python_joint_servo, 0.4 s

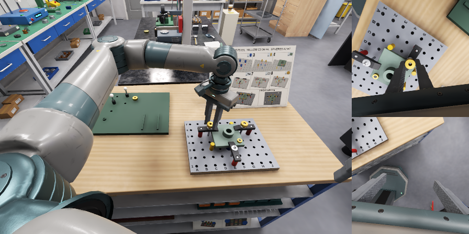R joints 103 55 -84 129 -73 98 -105, 453 -262 223, 0 0 -100, 0 -100 0, 128. L joints 89 35 -89 109 -91 90 57, 572 145 100, 0 -1 -100, 27 96 0, 26. Torso joints 716. Base. Head 31 45. Camera 126 40 573, 60 36 -71, 51 -86 0
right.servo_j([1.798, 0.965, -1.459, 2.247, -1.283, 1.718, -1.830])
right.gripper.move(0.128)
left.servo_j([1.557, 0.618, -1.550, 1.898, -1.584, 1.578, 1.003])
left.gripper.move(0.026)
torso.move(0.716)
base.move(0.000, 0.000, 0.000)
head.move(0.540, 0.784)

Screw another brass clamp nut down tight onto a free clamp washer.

right.servo_j([1.798, 0.962, -1.460, 2.247, -1.283, 1.718, -1.828])
left.servo_j([1.566, 0.619, -1.568, 1.903, -1.582, 1.572, -0.078])
left.gripper.move(0.000)
